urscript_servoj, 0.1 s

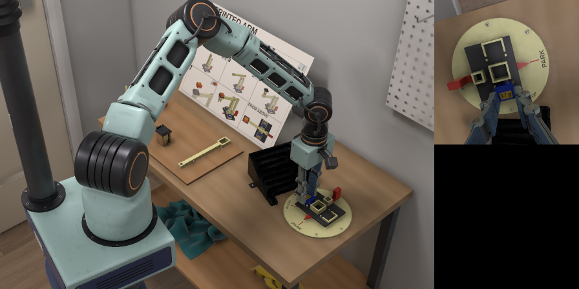R joints 141 -68 131 94 65 51 -138, 553 48 45, 0 0 -100, -98 -17 0, 27. Torso joints 424. Base. Camera -258 -858 1211, 39 66 -64, 86 -51 0
servoj([2.4603, -1.1827, 2.2846, 1.6438, 1.1271, 0.8843, -2.4014])
rq_move(205)
set_torso([0.424])
set_base([0.000, 0.000, 0.0000])

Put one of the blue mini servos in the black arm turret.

servoj([2.4611, -1.1842, 2.2861, 1.6433, 1.1281, 0.8829, -2.4018])
rq_move(166)
